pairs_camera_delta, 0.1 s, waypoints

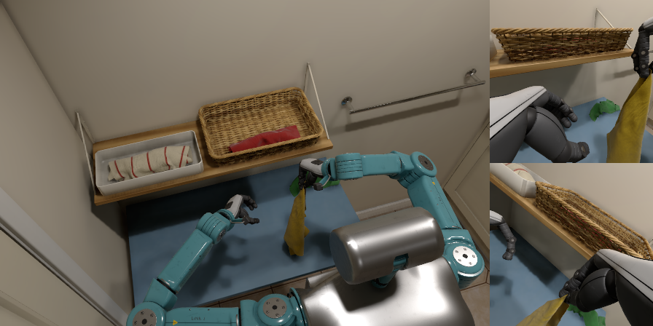R 184 72 1173, -17 68 71, -44 -70 56, 0, tips 10 46 123, 21 44 124, 2 51 127. L 31 163 1194, 66 37 65, 17 77 -61, 37, tips 15 -21 124, 21 -73 125, 4 -73 125. Base. Camera 1386, -3 -61 -79

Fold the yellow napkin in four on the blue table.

R: position x=+15 y=-11 z=-8 rotation rx=+5.5 ry=+8.1 rz=-5.3 thumb thumb_x=+11 thumb_y=+33 thumb_z=-19 index index_x=-4 index_y=-23 index_z=-14 middle middle_x=+3 middle_y=-16 middle_z=-10 | L: position x=-1 y=+0 z=+0 grip=+1 thumb thumb_x=+0 thumb_y=+0 thumb_z=+0 index index_x=+0 index_y=+0 index_z=+0 middle middle_x=+0 middle_y=+0 middle_z=+0 | base forward=+0 left=+0 turn_left=+0.0
